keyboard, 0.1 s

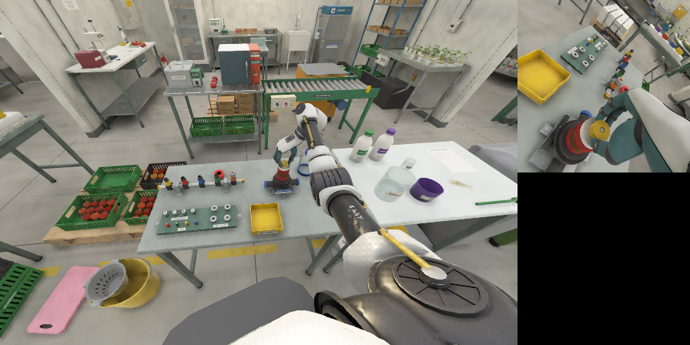R 117 536 578, 0 100 0, -99 0 -17, 23, tips 16 27 124, 24 65 125, 6 65 125, -10 43 56, -22 42 51. Base. Head -22 46. Camera 685, 0 72 69, 100 0 0

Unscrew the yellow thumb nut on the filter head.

> q4 x15 thumb -1 -3 2 index 0 1 1 middle 0 2 1
